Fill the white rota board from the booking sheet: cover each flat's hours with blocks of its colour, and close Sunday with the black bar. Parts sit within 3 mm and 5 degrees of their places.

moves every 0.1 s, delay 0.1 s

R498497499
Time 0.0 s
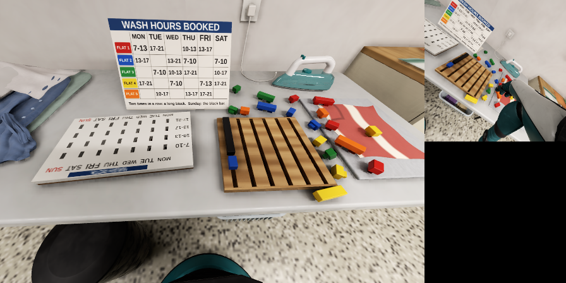C551 R593520258500600500491500600096t515488623i521606624m504606625r487607622l472604602e627529187 E495528

R498496498e503501505
R498491498e504499506
R498486497501500500500e507495508
R498480497e510491513
R498477497e514488519
R498472498e510479512
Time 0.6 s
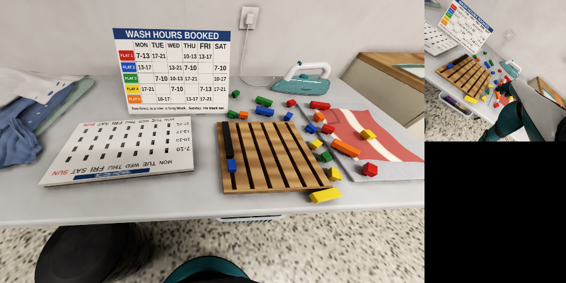C550 R593521260500600501490499600096t515488623i521606624m504606625r487607622l472604602e628531190 E495528

R497468499e501467494
R497465497501500499500e496461483
R497462492503500499500e497466483
R498461487505500500500e500473486
R499464487505500501500e505482495
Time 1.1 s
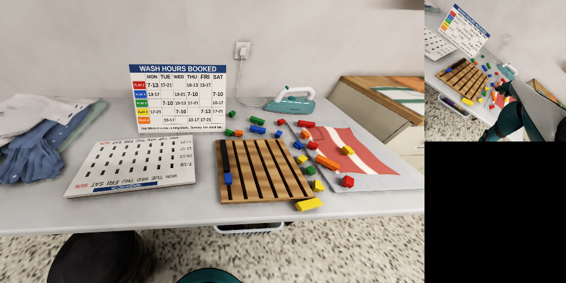C545 R592524268500600502490498599096t515488623i521606624m504606625r487607622l472604602e628532195 E495528

R499465487504500501500e503481493
R499468488504500500500e506484499
R499466487504500500500e502480491
R499468488504500500500e503481493
R499470489e506485500
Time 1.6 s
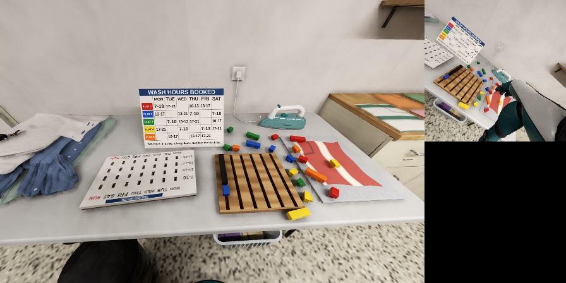C541 R592523270500600509490491599096t515488623i521606624m504606625r487607622l472604602e627535197 E495528

R498470489503500500500e507485502
R499468489503500500500e503481495
R499468489503500500500e503481495
R498468488503500500500e503481496
R498469490503500500500e505482499
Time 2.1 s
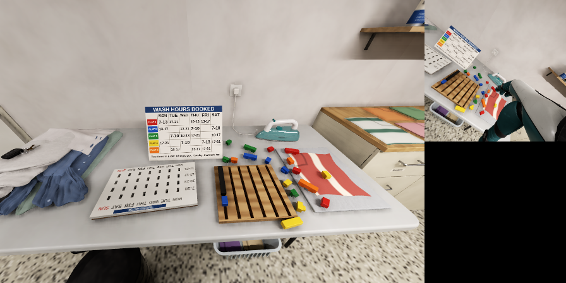C537 R592523272499599515490485598096t515488623i521606624m504606625r487607622l472604602e627540201 E495528

R498469490503500500500e504482499
R498469491503500500500e503481498
R499470491e505483502
R499469492502500501500e504481501
R498470492502500501500e503481499
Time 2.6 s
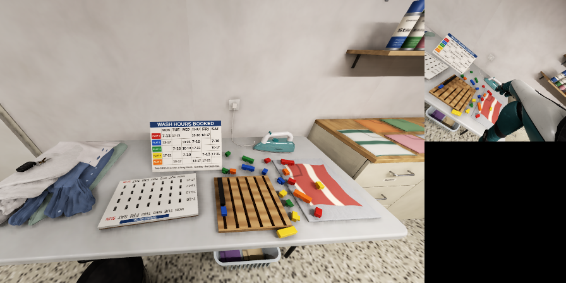C534 R592522273499598520490480597096t515488623i521606624m504606625r487607622l472604602e627543204 E495528

R498471493502500500500e503482500
R497473493502500500500e507485508
R498475495502500500500e522499559
R498479497e524502588
R498485501501500499500e514498566
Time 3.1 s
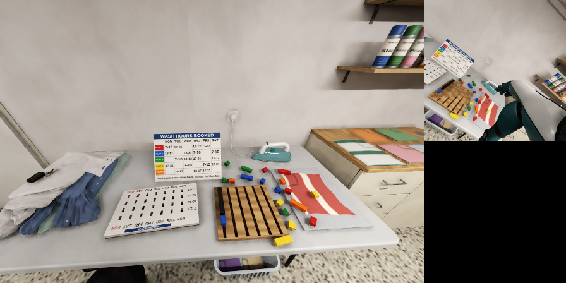C532 R592523274497597524491476597096t515488623i521606624m504606625r487607622l472604602e630549214 E495528

R497492502e503496521
R497496499e500500499
Re500501499
hold
hold
